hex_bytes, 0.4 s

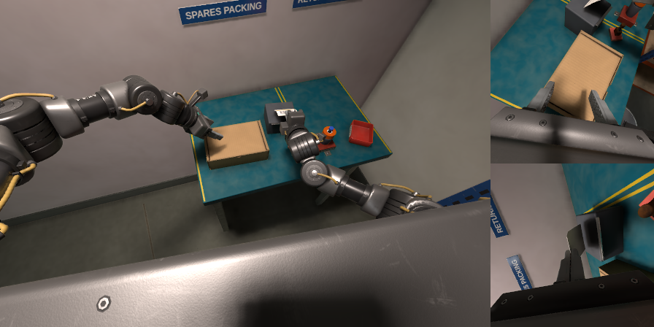R 157 592 539, -6 35 94, 3 94 -35, 0. L -110 606 481, 49 82 29, 50 0 -86, 66. Base. Camera 742, 0 87 49, 100 0 0

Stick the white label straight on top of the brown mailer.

80378E79E8347FE7FDFF2800800800800800800655800800800
